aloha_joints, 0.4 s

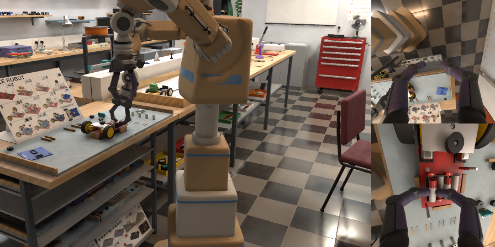R joints 93 19 -130 104 -48 -22 -156, 406 -196 49, 28 1 -96, 80 -55 23, 8, tips 0 -13 130, 0 12 130. L joints 139 46 -121 128 -75 29 37, 308 309 301, 0 -1 -100, 63 78 0, 31, tips 0 24 146, 0 -23 147. Torso joints 611. Base. Camera 181 1412 588, -6 -95 -32, -100 6 2
[2.430, 0.811, -2.120, 2.228, -1.310, 0.506, 0.649, 0.24, 0.000, 0.024, 0.146, 0.000, -0.023, 0.147, 1.631, 0.337, -2.267, 1.817, -0.839, -0.388, -2.724, 0.07, 0.000, -0.013, 0.130, 0.000, 0.012, 0.130, 0.611, 0.000, 0.000, 0.000]

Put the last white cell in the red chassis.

[2.430, 0.811, -2.120, 2.228, -1.310, 0.507, 0.649, 0.25, 0.000, 0.024, 0.146, 0.000, -0.024, 0.147, 1.622, 0.192, -2.262, 1.669, -0.977, -0.239, -2.689, 0.00, 0.000, -0.009, 0.127, 0.000, 0.003, 0.126, 0.611, 0.000, 0.000, 0.000]
